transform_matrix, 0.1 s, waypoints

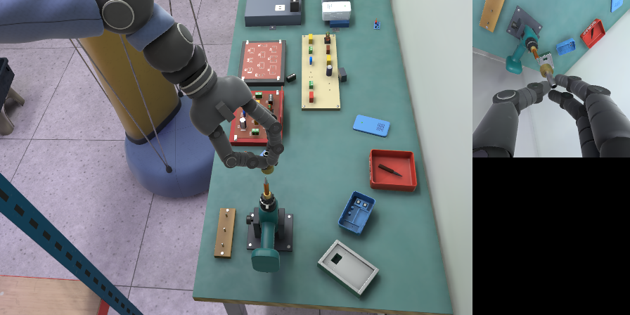R 853 -436 1097, 55 12 -83, 36 86 36, 0, tips 0 -12 176, 15 15 178, -15 5 175. Base. Camera 1122 -799 1712, -41 43 -80, 81 57 -10
matrix: -0.753 0.363 0.548 0.853 0.498 0.859 0.116 -0.436 -0.429 0.360 -0.828 1.097; gripper: 0.000; thumb: 0.000 -0.012 0.176; index: 0.015 0.015 0.178; middle: -0.015 0.005 0.175
base: 0.000 0.000 0.000

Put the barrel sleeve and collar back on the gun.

matrix: -0.751 0.363 0.552 0.856 0.498 0.860 0.111 -0.444 -0.434 0.358 -0.827 1.091; thumb: 0.000 -0.006 0.173; index: 0.015 0.006 0.175; middle: -0.015 0.005 0.176
